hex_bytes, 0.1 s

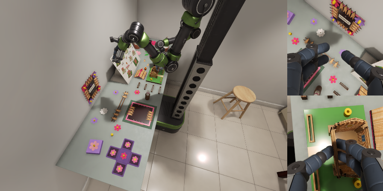R 193 849 990, -24 88 -42, -95 -12 29, 0, tips 0 -9 144, 12 7 147, -12 7 146. L -158 514 688, -50 85 -17, -33 0 95, 20, tips 0 19 145, 12 -18 147, -12 -18 147. Base. Camera 935, 4 79 61, 100 -5 0

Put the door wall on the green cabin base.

7F47FD81B8037F4802FFF8008008008008008008008008008027FC804800800800D80800800800800800800800800800800800800
